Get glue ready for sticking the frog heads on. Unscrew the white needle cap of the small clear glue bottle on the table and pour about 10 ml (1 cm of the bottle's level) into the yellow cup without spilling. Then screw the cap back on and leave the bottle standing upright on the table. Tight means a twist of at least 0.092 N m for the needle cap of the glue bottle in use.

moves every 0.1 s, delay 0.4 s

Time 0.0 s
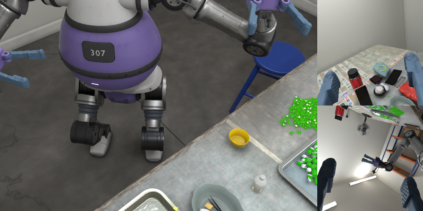C550 R424636394599507492507505600100e338683452 L566599383502507400400496498100e589667465

hold
L501505499
L503514498500501500500
L505526495501502500500
L508539493502502499500
L509545492502502499500
L509548492502503500500
L509548491501503500500
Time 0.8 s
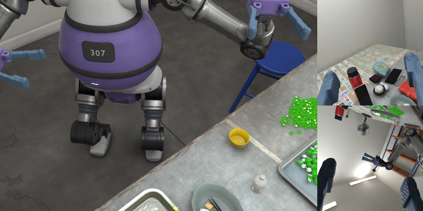C550 R424636394599507492507505600100e338683452 L567604382501507400400496499100e587670466

L509547491501503499500
L508547492502503499500
L508548492503503499500
L507548491502503499500
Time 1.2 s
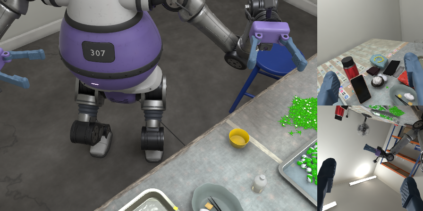C550 R424636394599507492507505600100e338683452 L571624379497510401400497503100e577687471

L508548490502504500500
L507548491503504500500
L506548491503504499500
L506548491502504499500
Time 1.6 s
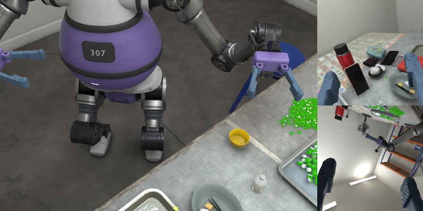C550 R424636394599507492507505600100e338683452 L574645375492513401400499508100e567698479

L505548490503504499500
L504547490503505499500
L503548489503505499500
L502545490503505499500
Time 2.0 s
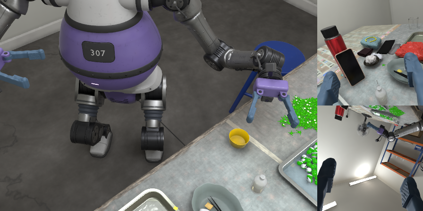C550 R424636394599507492507505600100e338683452 L578667371486516402401499514100e561702486

L500539491503505499500
L499530493503504499500
L499519495502503499500
L500509497
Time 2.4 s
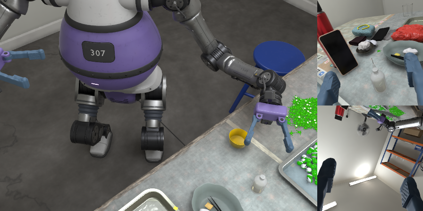C550 R424636394599507492507505600100e338683452 L579688366479520404402500521100e559704487

L500503499
L500500500501500500500
hold
L500500500500500500470
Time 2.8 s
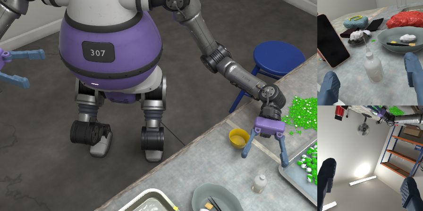C550 R424636394599507492507505600100e338683452 L579700363474523406404500527100e558704485

L499504497500500500500
L497508491
L495514483e493503484
L493519476e491504478
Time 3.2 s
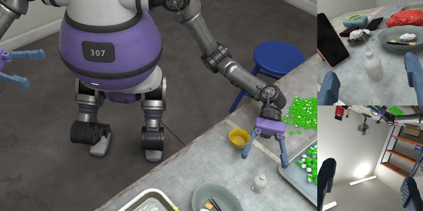C550 R424636394599507492507505600100e338683452 L579700363474524407404500527100e558704484

L492519475e493502478
L494516478500500500482e494501480
L496511483
L497507489
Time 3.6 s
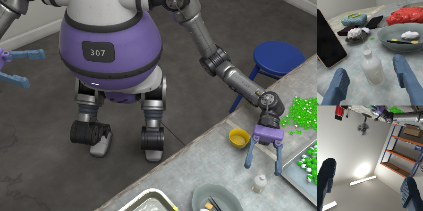C550 R424636394599507492507505600100e338683452 L577704357473524407404500527070e557705481

L498504495
hold
L500500500
L500499500500500500470
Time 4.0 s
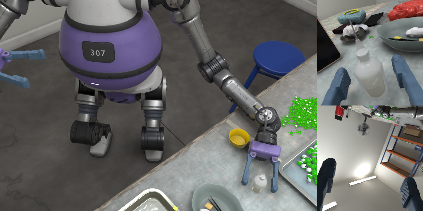C550 R424636394599507492507505600100e338683452 L575711348473524407404500528058e554706472

hold
L500500500
hold
hold
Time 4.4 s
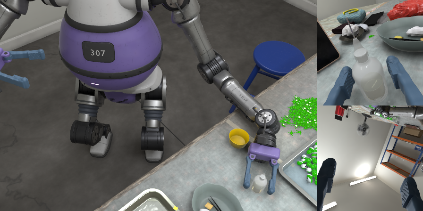C550 R424636394599507492507505600100e338683452 L575712347473524407404500527047e554706471

hold
R505502498505501501500 L500495500
R511505496512502503500 L500488501
R519509494521504505500 L499477503500502498500
R525512491529507507460 L495468505500505496500
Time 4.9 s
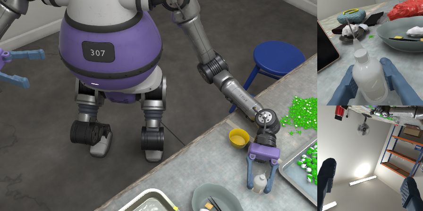C550 R424636394599507492507505600100e338683452 L575711347473524407404500527031e554706471

R528513489533509508460 L486463509500509493500
R530513489534510508460 L476464512500512490500e516491505
R529514489534512508460 L465471513500513489500e511493504
R529514489534514507476 L457480513500514490500e508495504
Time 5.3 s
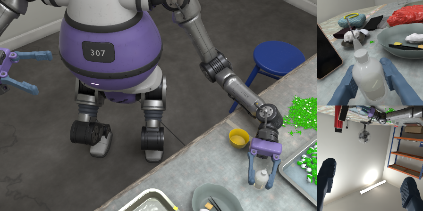C550 R431639392598515490512481598100e338680449 L574704348472525407404502529031e556704471

R528514489534516507500 L453489512500513491500e504497503
R528514490533518507500e519484478 L452494510500512492500e501500501
R527514490531519507500 L451498509500511492500
R526514491531520506500 L451501508500511492500
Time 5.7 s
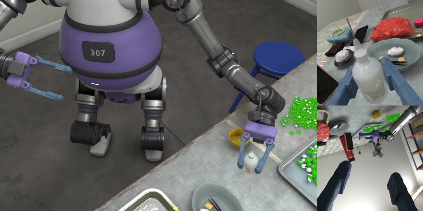C550 R444645387593533487532439572052e340671440 L562690353460530413412516545031e563701474

R525513491530522506500 L451502507499510492500
R524513491529523506500 L451503506499510493500
R523513491528525505500 L451505506500510493500e493503489
R523513491527526505500 L451506506500510492500e492503486
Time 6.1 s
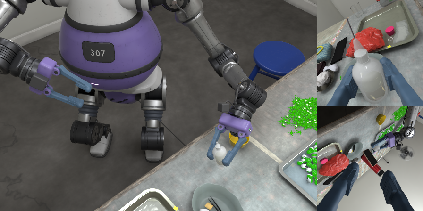C550 R456652382585550484553418524036e349664430 L540688358450537421424527560031e564700475

R522513491526527505500 L450505506500511491500e493501483
R522513491525528505500 L453505506500512491500e493499480
R521513492523529505500 L461502506500512491500
R520513492522530504500 L471500506500511492500
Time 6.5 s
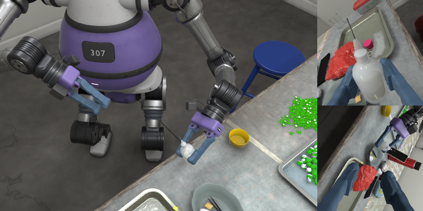C550 R467658378573565481558425467036e360657422 L518690360444542429438535570031e562701471

R519512492520530501500 L483499504500508494500
R519511493519529498500 L492498502500505496500
R516509494516525496500
R513508496512520496500
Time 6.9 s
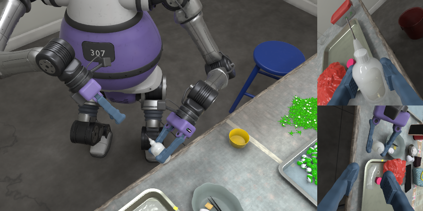C550 R477664375559578479538451422036e375651417 L499691363439551439457543579031e560700463

R509505497508513497500
R505503498505508498500
hold
hold
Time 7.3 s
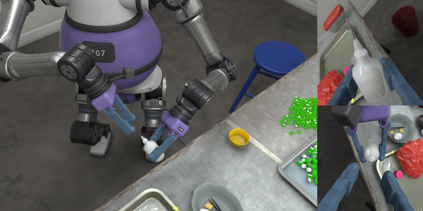C550 R484668372552583479501475403036e387650416 L495691363438554443464545582031e560699459

R500500500
hold
R501501500500500500494
R503505499501501499500
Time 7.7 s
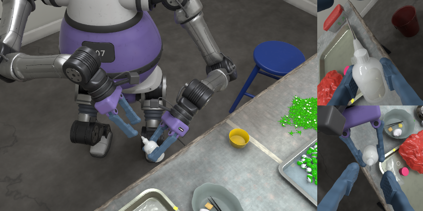C550 R486670371552583479490481402036e390651416 L495691363438554443464545582031e560699459

R507510497501502499500
R511515496501504499500
R513519496502505499500
R512518495502504499500
R510515495502504499500
R507511497
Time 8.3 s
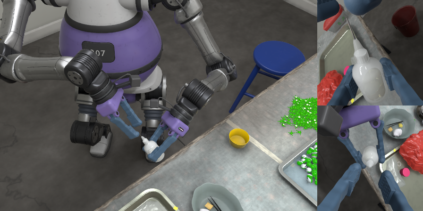C550 R488672370553582479488482402030e391652416 L495691363438554443464545582031e560699459

R504506499500502500500
R501503499500501500500
hold
hold
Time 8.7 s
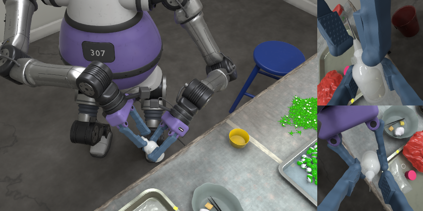C550 R493680368552582478482486403030e396655418 L495691363438554443464545582031e560699459

R500499500500500500470
hold
hold
hold
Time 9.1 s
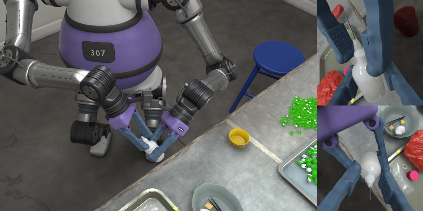C550 R494681368552582478480486403030e397655418 L495691363438554443464545582031e560699459

hold
hold
hold
hold
R500500500493489503500 L500500500501501500500
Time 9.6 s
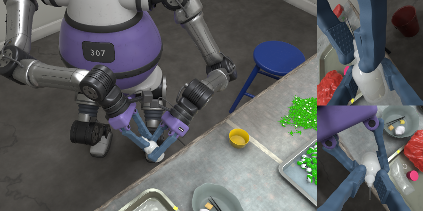C550 R494681368552583478480486403014e397655418 L495691363438554443464545582031e560699459

R500500500486477506500 L499500501502503499500
R500500500479466509500 L499500501503504499500
R500499500473458511500 L499500501503505499500
R500499500471455512500 L500500501503506498500
R500499500471455513500 L500501501503505498500
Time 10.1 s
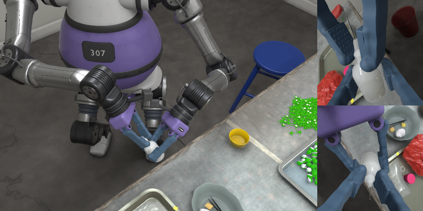C550 R494681368552582478492479403014e397655418 L495691363437554444465544583031e560699459

R500499500471455513500 L499501501503505498500
R500499500471454513500 L500501502503505498500
R500499499471454513500 L499501502503505498500
R500499499472454512500 L499501501503505499500
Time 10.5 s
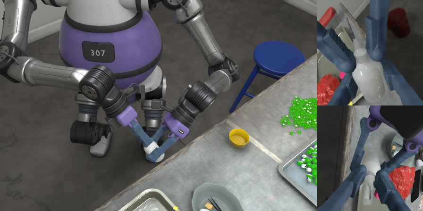C550 R494681368552582477553448434014e395651417 L495691364434558452472541587031e561696455

R500499499472454512500 L499501501503505499500
R500499499471454513500 L499501502503505498500
R500499500471454513500 L499501502503505498500
R500499499471454512500 L499501502503505498500
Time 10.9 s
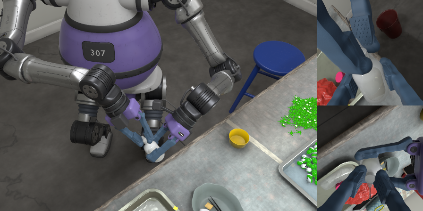C550 R494681368552582478585449510014e394648416 L495691364432562460479537591031e562694452

R500499499471454512500 L500501501503505498500
R500499499471454512500 L499500501503505498500
R501499500471454512500 L499501501503505499500
R501499500471455512500 L499501502503505499500
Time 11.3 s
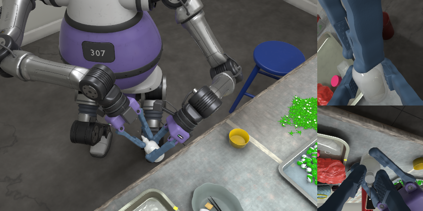C550 R494681368552583478558485580014e394644415 L495691365431565468487532594031e562692448

R501499500471454512500 L500501501503505498500
R500499500471454512500 L499501501503505498500
R500499500471454512500 L499501501503505499500
R500499501471454513500 L499500501503505499500
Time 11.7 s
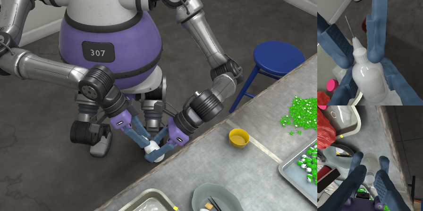C550 R494681368552583478491531595014e393642415 L495691365430567477495528596031e562690445

R500499500471454513500 L500500501503504498500
R500499500472455512500 L500500501503504499500
R500499500473457511500 L500500500503504499500
R500500500475461510500 L500501500503504499500
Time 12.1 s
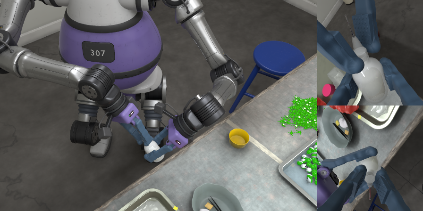C550 R494681368552583478430556544014e393640415 L495691366430570485503524597031e561688441

R500500501480469508500 L500501500502503499500
R500500501486477506500 L500500500502502500500
R500499500492487503500
L500500500
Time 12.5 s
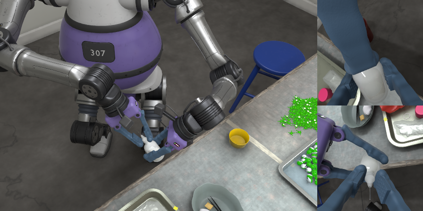C550 R494680368552583478416544467014e393638415 L495692366431572493510520598031e560686438

hold
hold
R500499500496493502500
R499499501491486504500
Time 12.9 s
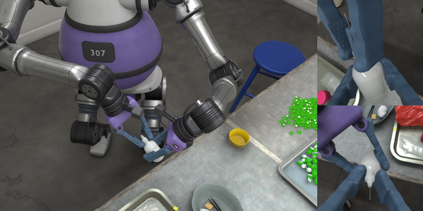C550 R494680368552583478427529438014e392637415 L495692366431573496513518598031e559685436

R499498501490484504500
R499497501491485503500
R499498500494491502500
hold
hold
